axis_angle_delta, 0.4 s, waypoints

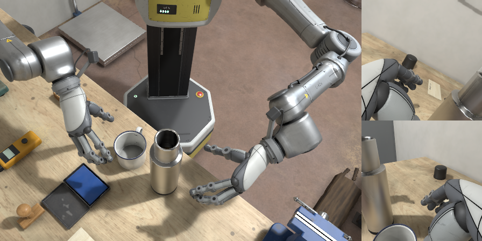R 630 -224 134, 10 53 -84, 99 -9 5, 104, tips 9 -10 133, 25 112 135, 7 113 135, -11 113 131. L 743 -2 165, -30 -84 -45, -94 33 1, 104, tips 9 10 133, 25 -112 135, 6 -113 135, -11 -113 131. Camera 1010 -123 806, -53 11 -84, 9 99 7

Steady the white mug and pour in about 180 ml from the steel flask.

right position: -0.3 -0.1 -0.4; rotation: -0.37 0.57 0.73 5.4; thumb: 0.0 0.0 0.0; index: 0.0 0.0 0.0; middle: 0.0 0.0 0.0; ring: 0.0 0.0 0.0
left position: -0.1 -0.1 -0.8; rotation: -0.97 0.05 -0.25 2.1
